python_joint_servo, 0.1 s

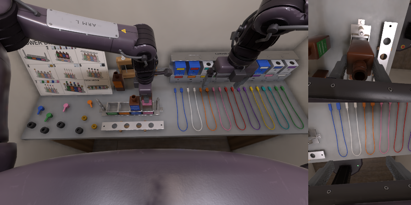R joints -39 130 41 122 -69 23 152, 415 -254 267, 0 0 -100, 0 -100 0, 110. L joints 104 14 -116 98 -66 10 83, 448 28 153, 0 0 -100, -100 -1 0, 49. Torso joints 804. Base. Camera 122 -3 677, 48 -1 -88, -1 -100 0
right.servo_j([-0.674, 2.268, 0.714, 2.122, -1.203, 0.395, 2.654])
right.gripper.move(0.110)
left.servo_j([1.817, 0.242, -2.025, 1.710, -1.153, 0.182, 1.456])
left.gripper.move(0.049)
torso.move(0.804)
base.move(0.000, 0.000, 0.000)

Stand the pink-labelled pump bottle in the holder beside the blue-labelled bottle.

right.servo_j([-0.670, 2.263, 0.713, 2.127, -1.205, 0.393, 2.654])
left.servo_j([1.800, 0.239, -2.032, 1.707, -1.142, 0.163, 1.456])
left.gripper.move(0.043)
